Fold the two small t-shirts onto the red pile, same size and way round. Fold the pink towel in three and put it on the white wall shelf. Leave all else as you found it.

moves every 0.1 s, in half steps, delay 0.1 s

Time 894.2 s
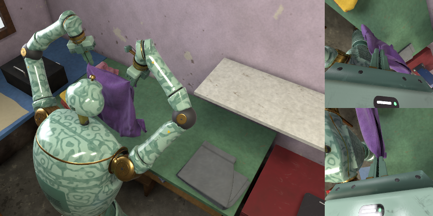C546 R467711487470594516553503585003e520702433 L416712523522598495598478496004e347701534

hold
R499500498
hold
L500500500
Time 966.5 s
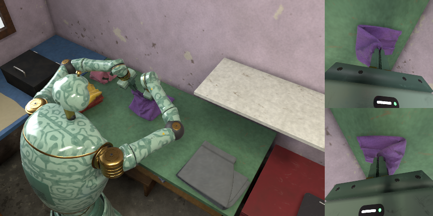C546 R488786548508592539454538420004e513757463 L460788564534592522557462572004e372749566

R529520543510500492500 L525520538509500495500
R528522541508500493500 L522520537508500493500
R525522538509500495500e492506509 L522522535508500493500
R524524534509500495500 L521524531507500496500
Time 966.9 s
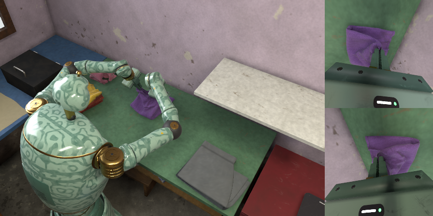C546 R495791558512589545456545422004e510761466 L466793573537589527556455570004e374753565

R523526531507500496500 L520526529507500496500
R520530529505500496500 L519530527507500496500
R520534529505500496500 L517534528505500496500
R519540527505500496500 L516540524505500496500
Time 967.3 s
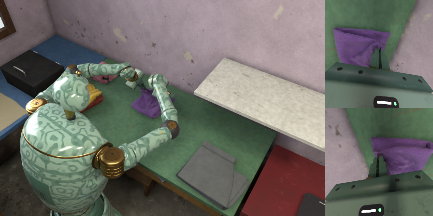C546 R500797565514586549458550424004e508764469 L471799580540586532554450568004e377758564

R517544526505500496500e489514510 L516544522505500496500
R514542523505500496500e492510507 L513542521505500496500
R512536517505502496500 L510536518505500496500
R508528510504502499500 L508526512
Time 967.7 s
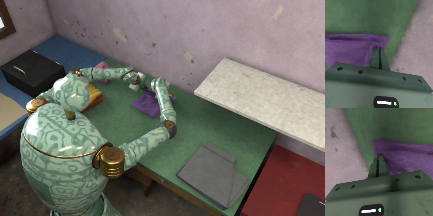C546 R504807571516584552459553426004e505767471 L474809585542584534553447566004e379764563

R506518506504500499500 L504518507
L501508504502500499500
R500502500 L500502500
hold
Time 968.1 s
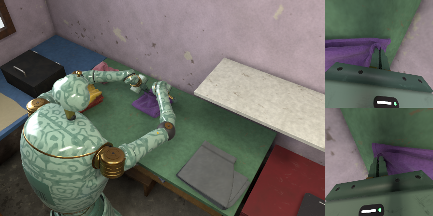C546 R505812573517583553459555427004e504770472 L476814587542583536553445565004e380767562

hold
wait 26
R499498498500500500514 L499498498500500500514
hold
hold
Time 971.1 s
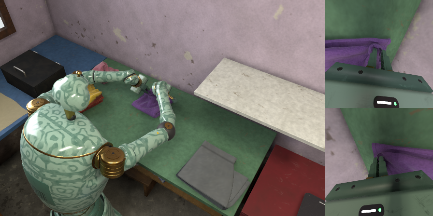C546 R505812573517583553459555427004e504770472 L476814587542583536553445565018e380767562

R500498500
hold
hold
hold
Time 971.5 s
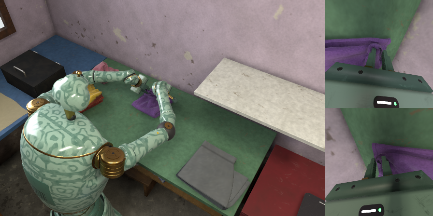C546 R506812573517583553459555427018e504770472 L476814587543583536553445565018e380767562

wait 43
R500498500500500500503 L500500500499498498503
R505504509500500500503 L505504509501498497503
R511508520501498497500 L512508519503500497500
R518508530505498496500 L523508531505500496500
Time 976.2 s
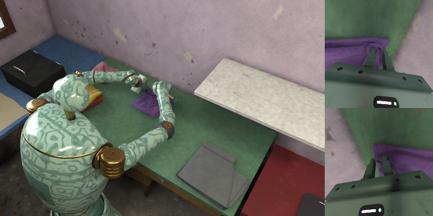C546 R506812575517583554459555427021e503770473 L477814589543582537552444565021e381768562

R524504536507500496500 L529504539507500496500
R526502540508500493500 L532500546508500493500
R526498540510500492500 L531496549508500493500
R524492534508498493500 L526492542509502495500
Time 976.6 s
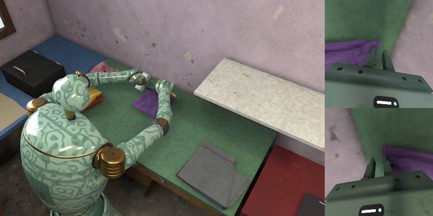C546 R512814583520579558462560430021e496771478 L483816598546579540550439562021e387770559

R520486523506494492505 L520486529510506499505
R514470504498488488500 L504470513510512505500
R506454487492482488508 L490454501510518511506
R503444476489480487500 L482444495509522514500
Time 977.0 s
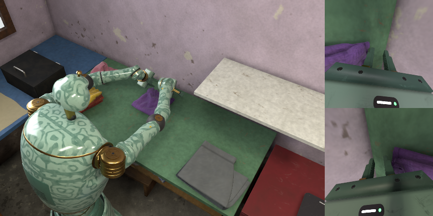C546 R516809587521577560471563428031e491768482 L486811603548577542555436554032e392768557

R498442473487478487503 L479442492507522515500
R494450475487476487500 L480448490507524517500
R490458476489474487500 L480458490507526517505
R490464476488474489500 L482464489507526515500
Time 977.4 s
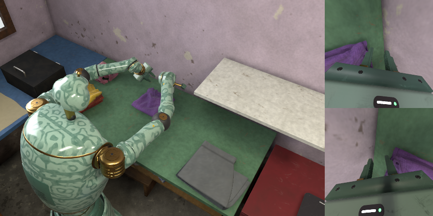C546 R515798581519580557492559419034e498761479 L482800602546580539571441539037e388760560

R490466476488472489504 L483466487507528515500
R488468477488472489500 L482468485507528515500e485466505
R490468476490472489500 L482468483509528514503
R488472475490472489500 L479470481507528515500
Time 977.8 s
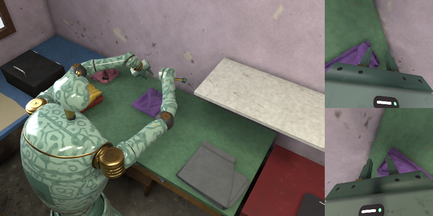C546 R513791576514583553514551415038e502756475 L478793599544583534583448519040e384753561

R487474473487472487504 L481474479507528515500
R487474473487472487500 L481476479507528515500
R487476473488472489500 L479476480507528515504
R486480471488472489500 L479480475507528517500
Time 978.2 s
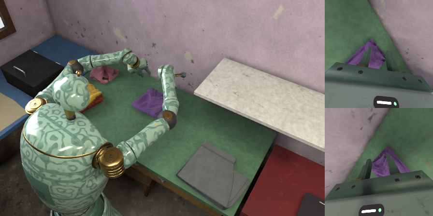C546 R510785570512587549537542417042e505751472 L474787595541586529590457497044e381747562

R486484471490472489504 L479482475507528517500
R489486472490474489500 L482486476506524513500
R490490476491478490500 L484490478506520511500
R492494482494484494500 L486494483505516509500
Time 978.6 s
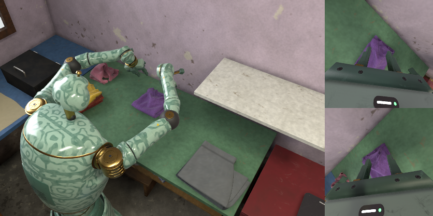C546 R508782564510589544557531424046e507747469 L470784590538589526592468477044e378743563

R494496487494490496500 L490496489502512506503
hold
R497498499
L499500498
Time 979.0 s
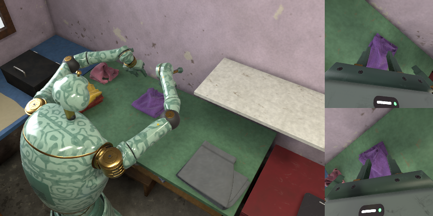C546 R507782562510590542563527427046e508745468 L468783588536590525591472470047e377741563

R499498498
L499498498
hold
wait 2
R503510501500494500500 L501510504500506500500
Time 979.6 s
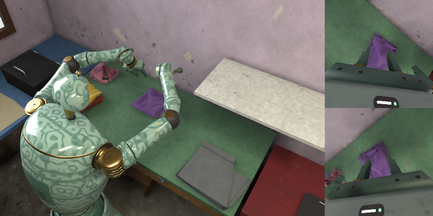C546 R507782562510590542563527427046e508745468 L468783588536590524591472470047e377741563

R508526504500488500500 L503524510502512499500
R513542506503482501500 L507540515502518499500
R513550508503478501500 L509550516500522500500
R511554509503476501500 L509554514500524500500
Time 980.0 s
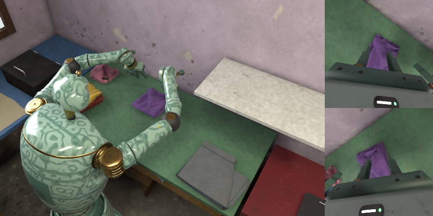C546 R509789563504590543570528434046e509749468 L469790590538590521587472460047e377745563

R508556510503476501503 L507556515499524498500
R503556510502476499500 L506554511501524497500
R501556510500478500500 L504554507501522497500
R501554508500484500500 L504554505500516500500
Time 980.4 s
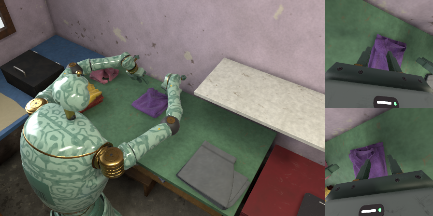C546 R510801566496590544581529449049e508757469 L471803593542590513578471445047e378753564

R499554509502490499500 L507556502500510500500
R497548509502494499500 L510550499500506500500
R494542508 L511542496
R492530507 L510530497
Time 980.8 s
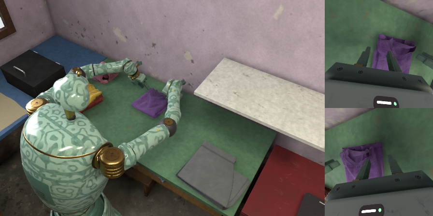C546 R510813568492589544584530455049e505763472 L473815594543590510574471439047e381760563

R493520504 L506520498
R496510501 L502510499
hold
hold
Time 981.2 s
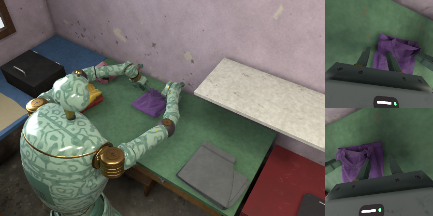C546 R509817569492589544584530455049e503766473 L474819593543590510574471439047e383763561

hold
L499498498
hold
R496500501 L504500494501500497500
R495502504498502501500 L510502491
L506502494499498498500
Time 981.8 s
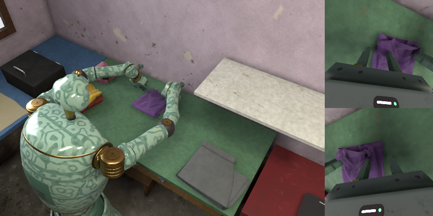C546 R508818570492589544584530455049e503766473 L475819592544589510574471439047e383763561

R498500501
L499498498500500500500
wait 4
R500500500 L500500500
R500502500 L502500499
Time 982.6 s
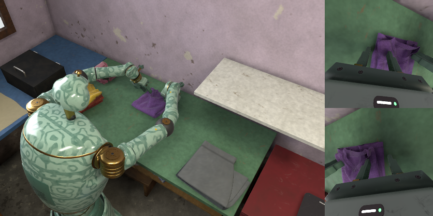C546 R508818570493590544584529454049e502766474 L475820592544589510574470440047e384764561

R498502501 L502502499
hold
R498500501 L500500500
R498502501 L500500500
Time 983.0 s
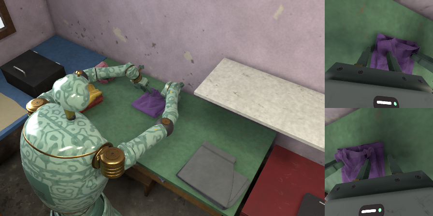C546 R508819570493590544584529454049e501766474 L476820592544589510574470440047e384764561

R498502501500500500493 L499502498500500500495
R496502501 L501504497
R494504502501500502489 L504504499500500500494
R495502504 L505502496
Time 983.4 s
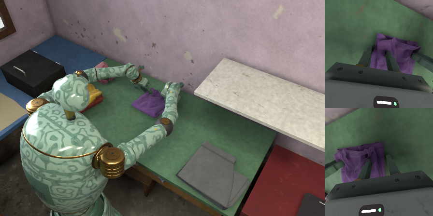C546 R508819571493590544584529454042e501767475 L476821592544589510574470440042e385765560

R497500503502500499493 L505502496500500500490
R495502504 L505504496500500500490
R496500501500500500490 L505504496500500500496
R494500502500500500490 L505502496
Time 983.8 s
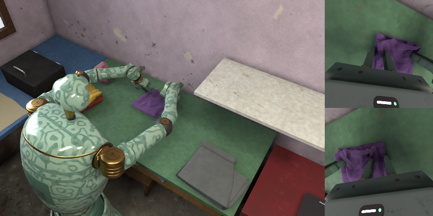C546 R507819571492589544584530454029e500767475 L477822592544589510574470440026e386765560

R496502501500500500496 L503502497500500500492
R497502503 L505502496
R495500504500500500492 L503502497500500500493
R492502502500500500492 L505502496500500500493
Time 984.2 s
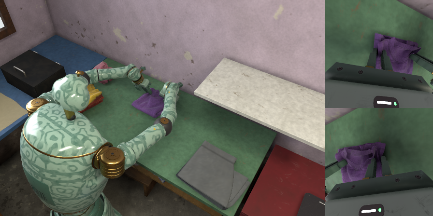C546 R506820572492589544584530454015e500767476 L478822591544589510574470440014e387765559

R494504502 L505506496
L503504497
R496502501 L499504498
hold
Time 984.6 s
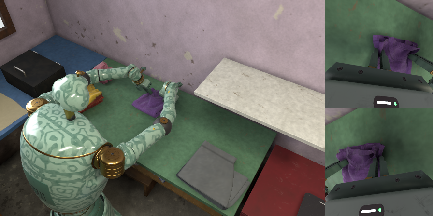C546 R505820572492589544584530454006e499767476 L479822590544589510574470440007e388765559

L499504498
hold
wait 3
R498498501499500498500 L499498498501500502500
R497490499 L499492496503500501500
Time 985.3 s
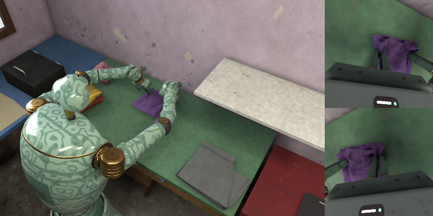C546 R505820572492589544584530454006e499767476 L479822590544589510574470440007e388765559

R495480497501500496500 L497482497505500503500
R496472495500502494500 L497474497505498503500
R496470495500502494495 L496468495503498503500
R496472495 L496470495503498503500
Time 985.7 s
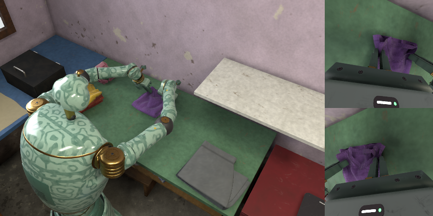C546 R505815572496590544584527453006e501765475 L479818589543590513575473440007e387762560

R496474495499500496500 L496474495505498503500
R497476497499502496500 L496478495
R499482496499502496500 L497482497503500501500
R499486498 L499486498
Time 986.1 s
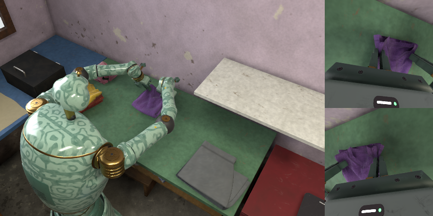C546 R504810571499590544585524452004e502761474 L478812589541590516576476440007e386759560

R499492498 L499492498501500502500
hold
hold
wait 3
R496492493502500499500 L496492493
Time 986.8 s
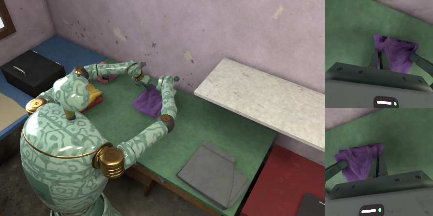C546 R504809571500590543585523452004e502760474 L478811589540590517576477440007e386757560

R492484488 L491482486502500499500
R486472482 L488470481
R482466478499500498500 L484464478503498501500
R482462476 L483464474503498501500
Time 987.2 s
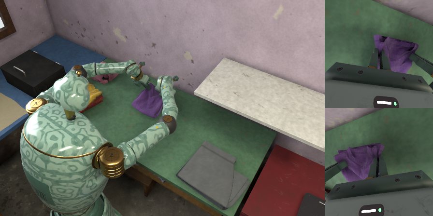C546 R502806569501590544585523452004e505759472 L477807586540590517576478439007e384755562

R484462476501502497500 L483462474503498501500
R484462478 L484462476503500501500
R484462478499500498500 L482460478503500501500
R484460478499500498500 L484460478503498501500
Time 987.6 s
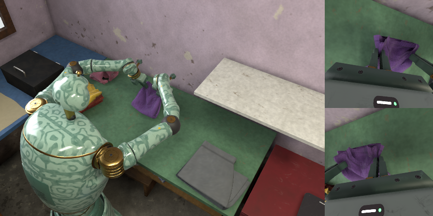C546 R499798564503589545585521452004e509754467 L473799581539590520577480440007e379750563

R482462478 L484462476503498501500
R484460478 L484460476503500501500
R484460478499500498500 L484460478501500502500
R483460480 L486460477
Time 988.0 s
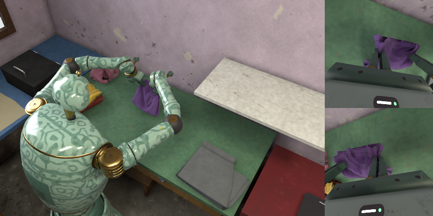C546 R496789559504589545585520451004e511749464 L470791576539589523578481440007e376744564

R485462480 L484460478
R485460480499500503500 L484460478499500503500
R485460480 L484458478
R484458478 L486458477
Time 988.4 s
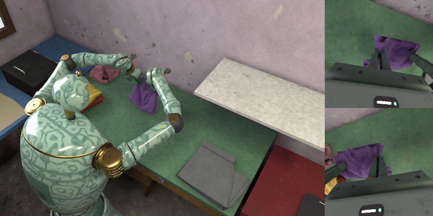C546 R492781554504589544585520451004e512744462 L467782572538590522578482441007e374738563

R485458480 L485460480
R485458480498500501500 L485458480499500503500
R485458480 L485458480
R488458481 L487458479
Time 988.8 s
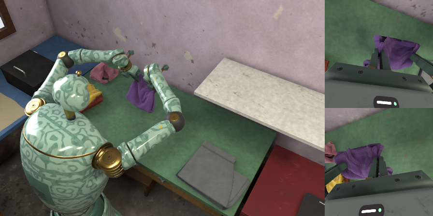C546 R489772550504590544585520451004e513738460 L464773567537590522579482441007e372733562

R488458481498500501500 L487458479
R486458482 L486458482499500503500
R486458482 L486458482
R488460483 L488460483
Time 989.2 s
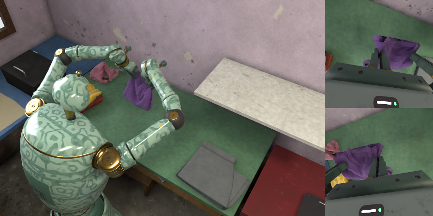C546 R486763546504590543585520451004e512733458 L461764563536591522579483441007e371727561

R489466485499500503500 L489466485
R492474490 L492474490
R496482493 L494482494
L496490495
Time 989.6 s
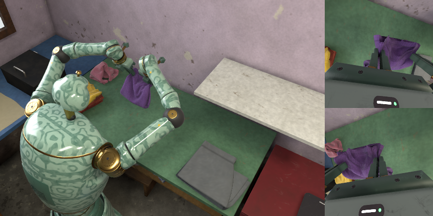C546 R484755543503590542585520451004e511729457 L459757560536591521579483441007e369723559

R497496499
hold
hold
hold
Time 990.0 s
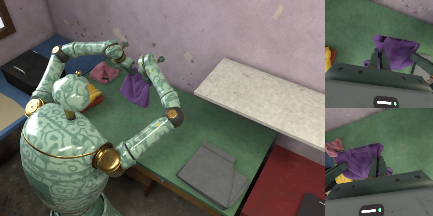C546 R484754542503591542585520451004e511728456 L458755559536591521579483441007e369722559

hold
hold
hold
hold
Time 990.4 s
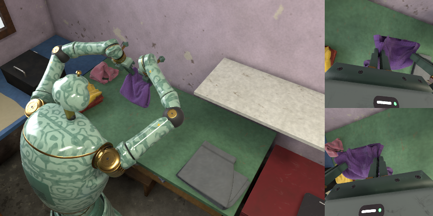C546 R484754542503591542585520451004e511728456 L458755560535591521579483441007e369722559

hold
hold
hold
hold
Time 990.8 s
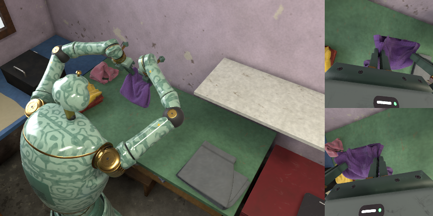C546 R484754542503591542585520451004e511728456 L458756559535591521579483441007e369722559

hold
hold
hold
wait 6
B497506506
